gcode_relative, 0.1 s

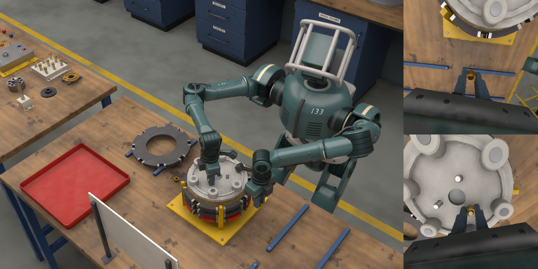R 501 -144 178, 0 -1 -100, 57 82 -1, 18. L 486 69 199, 1 1 -100, -99 12 0, 18. Base. Camera 1380 628 1490, -54 -50 -68, -65 76 -3

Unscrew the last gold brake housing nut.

T1 G91 G1 X0.0 Y0.0 Z0.0 A0.1 B-0.1 C12.0 S0.3
T2 G91 G1 X0.2 Y0.0 Z-23.6 A0.0 B0.0 C0.0 S0.2
